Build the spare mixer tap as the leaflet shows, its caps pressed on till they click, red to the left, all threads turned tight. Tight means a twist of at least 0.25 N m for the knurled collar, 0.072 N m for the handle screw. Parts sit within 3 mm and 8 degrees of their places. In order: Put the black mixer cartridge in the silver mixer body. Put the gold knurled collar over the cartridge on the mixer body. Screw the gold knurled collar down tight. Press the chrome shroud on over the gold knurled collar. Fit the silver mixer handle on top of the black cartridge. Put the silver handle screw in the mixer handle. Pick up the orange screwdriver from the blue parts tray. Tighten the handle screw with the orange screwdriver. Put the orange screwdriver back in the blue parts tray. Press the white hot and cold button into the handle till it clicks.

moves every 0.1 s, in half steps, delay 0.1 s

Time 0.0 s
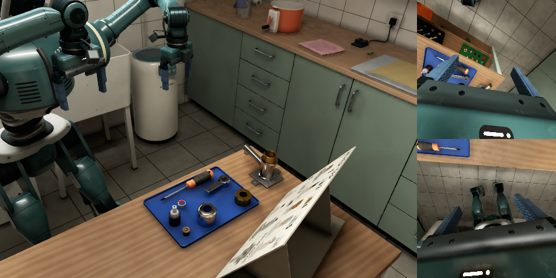C535 R428618456499600500443500418110e374576406 L483640530500600501558500582110e457584600

hold
B501502499
B503506495
B506511490
B509517484
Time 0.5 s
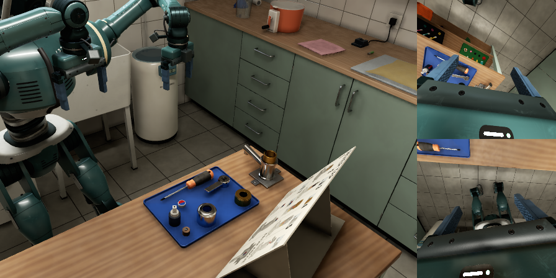C535 R430618456499600501442500419110e375576407 L485640529500600501559499581110e461584600

B512522480
B515527476
B517530473
B519533470
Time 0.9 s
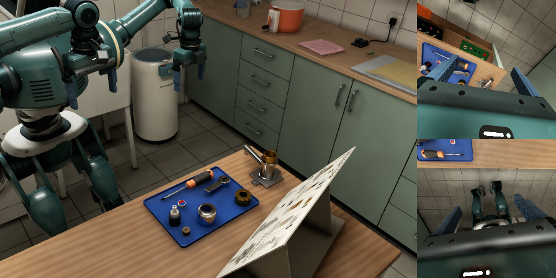C535 R437618457499600501436500423110e378576411 L497640526500600501564499577110e477584598

B520535468
B520536468
B520536468
B520535468
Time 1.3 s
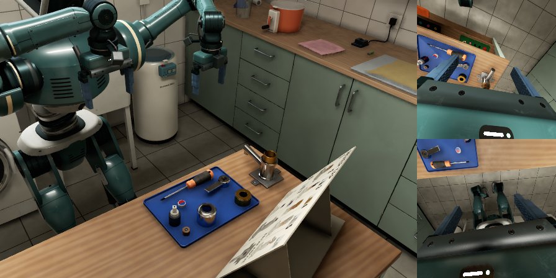C535 R447618457499600501429500430110e385576418 L514640521500600501571500570110e501584594

B519533470
B517531472
B515527475
B512523479
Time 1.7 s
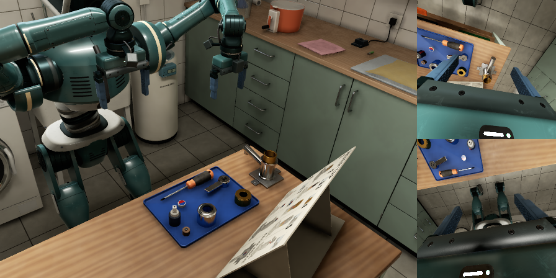C535 R456618457499600501423500436110e390576423 L528640514500600501577500564110e521584588

B510518484
B507513489
B504507494
hold
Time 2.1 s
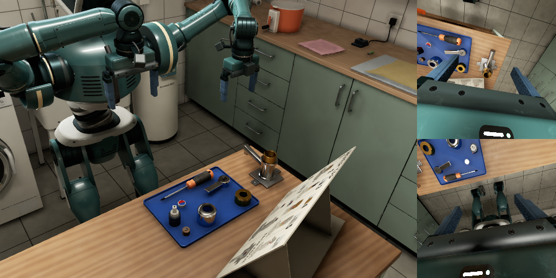C535 R460618456499600501421500439110e393576425 L534640511500600501579500561110e530584586

hold
hold
hold
hold
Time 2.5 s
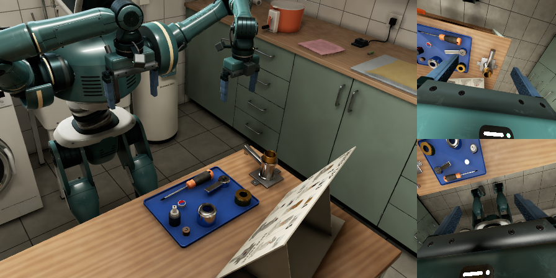C535 R460618456499600501421500439110e393576425 L533640511500600501579500561110e530584586

hold
L501500502500498500500
L505500504498496501500
L509500509498492501500
L512498514496488502500e496508518
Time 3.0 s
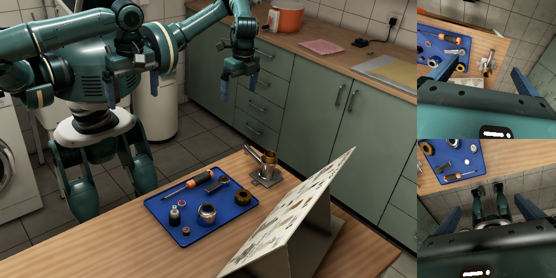C535 R460618456499600501421500439110e393576425 L534640512499600500578500563110e530585587

L516500516495486503500e495512523
L517502518495484503500e495518528
L518502520493480504500e496524530
L519504522492478507500e497528531
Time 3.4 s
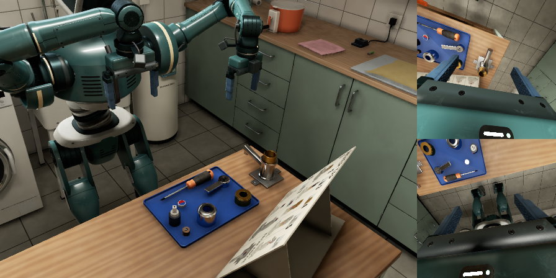C535 R460618456499600501421500439110e393576425 L537640515498600496570504571110e529589593

L517508523493478508500e497532531
L517512523491476509500e497538531
L514514517490476510500e498546530
L510518515491478512500e500550525
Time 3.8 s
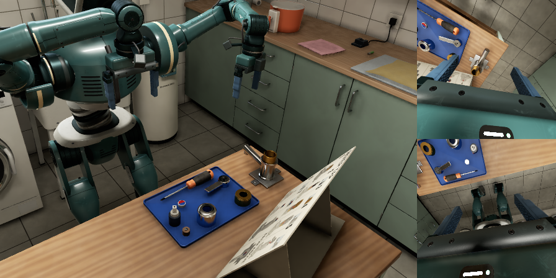C535 R460618456500600501421500439110e393576425 L541642520493599489557513581110e528597599

L507522510491478514500e503556519
L504524503491478516500e505558513
L499526494490482519500e508562507
L494528485492484518500e512562498
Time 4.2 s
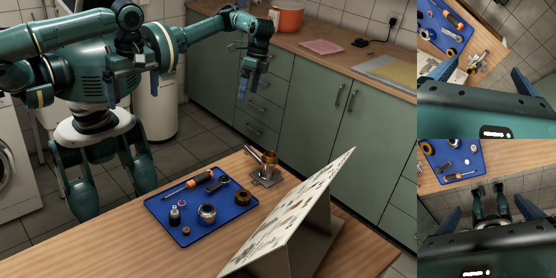C535 R460618456500600501421500439110e393576425 L542647521484597480541525588110e529610603

L488528474493488517500e516562487
L484528466493492517500e520562478
L477524458494494519500e521560468
L472518449497496515500e524548460
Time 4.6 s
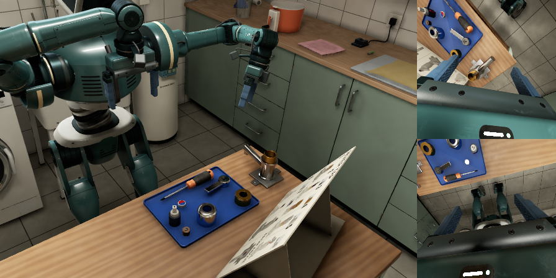C535 R460618456499600501421500439110e393575424 L539653515473593473530534589110e533623598

L469514442498500513500e526540447
L464510438501504511500e527536440
L459506438502506508500e526526431
L459500438505508504500e525510429
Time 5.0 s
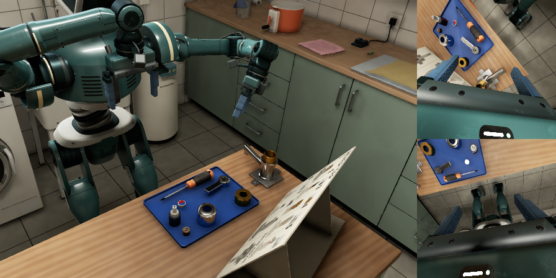C535 R460618456499600501421500439110e393576425 L532656502465590474528537589110e539631585

L459496441507510501500e524500428
L458492443507510496500e521490430
L460490447507508492500e517482427
L462486450508508489500e514472429
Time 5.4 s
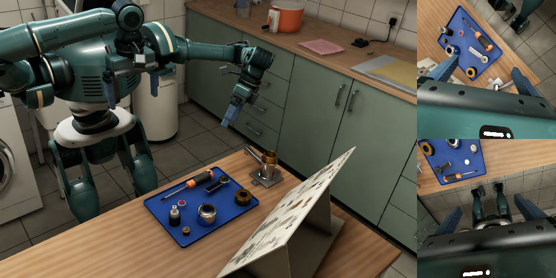C535 R460618456499600501421500439110e393576425 L523655490464591481534532588110e543629570

L465486456511508487500e511462433
L470486462510506485500e507456437
L475488466509504484500e504458444
L478488471509502484500e498458451
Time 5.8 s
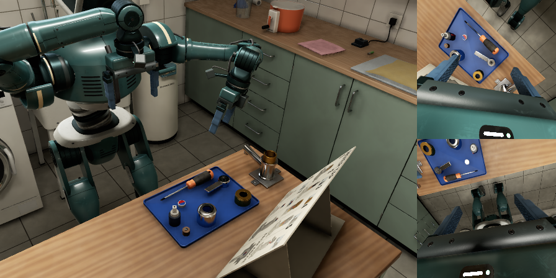C535 R460618456499600501421500439110e393576425 L516652481473596490541521589110e545621556

L482488476508500482500e496452454
L487488480508498482500e494452464
L492488481507496483500e493454470
L494490485506496485500e491460471
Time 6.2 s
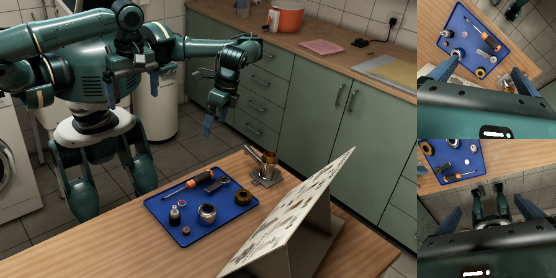C535 R460618456499600501421500439110e393576425 L513649476487599496543510590110e544610547

L496490488504496486500e490462478
L500492491505496488500e492472481
L501494493503496489500e492476486
L500496496502498492500
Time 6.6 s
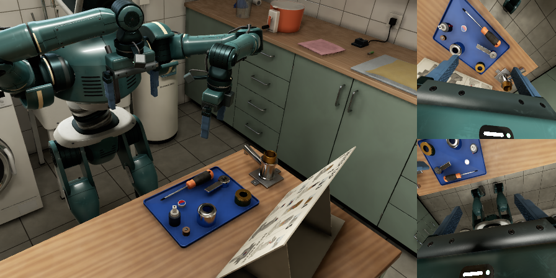C535 R460618456499600501421500439110e393576425 L512647473497600499541502591110e542604543

L501496497
L501498497501500497500
Le498490501
L500500500
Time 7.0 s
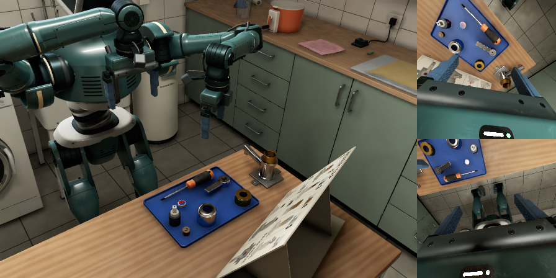C535 R460618456499600501421500439110e393576425 L512647473500600500540500592110e541602542

hold
hold
R483500486 L491508484498494501490
R461500471 L483516468500488500475
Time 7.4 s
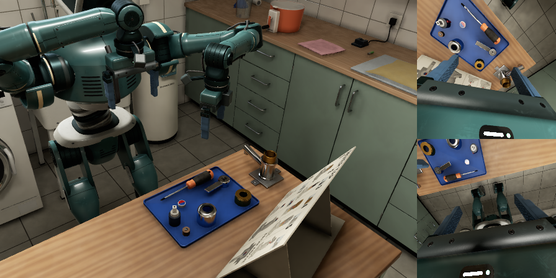C535 R460618456499600501421500439110e392576424 L512647472500600500540500592110e541602541

R440500453 L473524455500482500500
R428500443e422520478 L470526448500480500470
R425500441e415522482 L470528444501480502500
R422500440e415526487 L469528442501480502473
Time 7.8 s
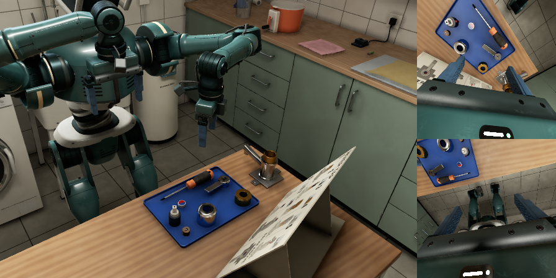C535 R447618446500600501421500439110e376581419 L507652463500600500527500596078e538602529

R425500441e420530491 L469528442500480500500
R427500444e425530495 L470528444500480500476
R442500456 L470528445498480501500
R461500471 L469530446498478501483
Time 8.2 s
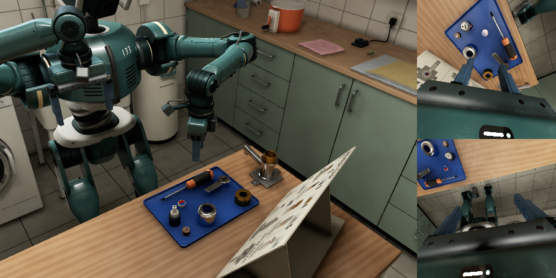C535 R431618434500600501421501439110e360587418 L500658450500600501513500599042e532604517

R481500485 L469536442500478500500
R494500494 L468540440500478500500
L471540447500480500500
L478536460498482501500
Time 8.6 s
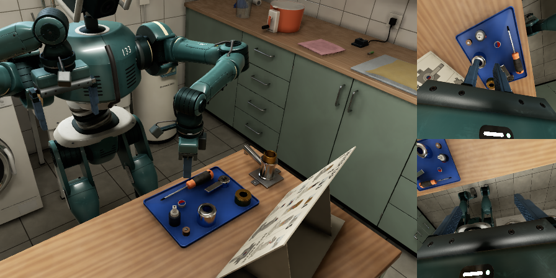C535 R427618431500600501421500438110e358588418 L493666438500600500496499600030e524608506

L489520479498490501500
R500500500 L496506493
hold
hold
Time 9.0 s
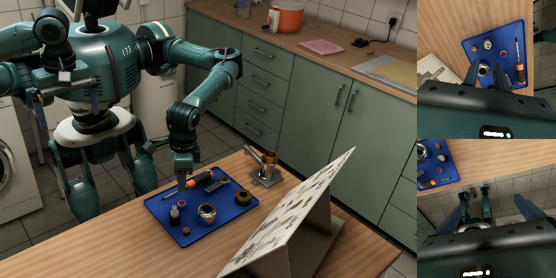C535 R427618431500600501421500438110e358588418 L491669434499600500490500600030e522610503

L496518500
L488540499
L484560500502502499500
L481566499501504497500
